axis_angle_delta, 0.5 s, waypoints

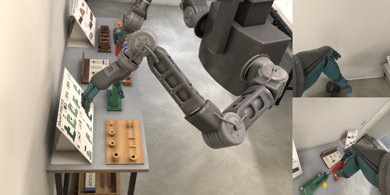R 311 -493 370, 0 -1 -100, 12 -99 1, 14, tips 15 26 125, 15 65 126, 6 44 74, -10 40 66. L 633 159 642, 0 0 -100, -100 0 0, 96, tips 15 12 123, 21 -106 124, 4 -106 125, -13 -107 122. Base. Camera 911 862 1319, -39 -65 -65, -90 42 12

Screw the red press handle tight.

right position: 0.1 0.0 0.0; rotation: 0.01 0.00 -1.00 18.3; gripper: 0.0; thumb: 0.2 1.7 -0.5; index: 0.3 -1.6 -0.6; middle: 0.0 0.0 -0.4; ring: 0.0 0.0 -0.4
base: 0.0 0.0 0.0
